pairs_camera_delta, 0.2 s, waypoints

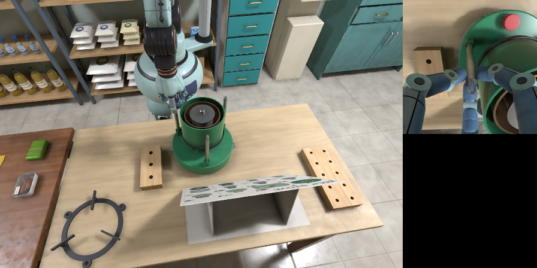R -98 -99 755, 3 59 81, 92 30 -25, 12, tips 0 -13 146, 15 8 146, -11 6 146. Base. Camera 766, -1 -61 -80

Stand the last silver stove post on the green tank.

position x=+0 y=-18 z=-23 grip=+29 thumb thumb_x=+0 thumb_y=-18 thumb_z=+0 index index_x=+16 index_y=+9 index_z=+0 middle middle_x=-18 middle_y=+10 middle_z=+0
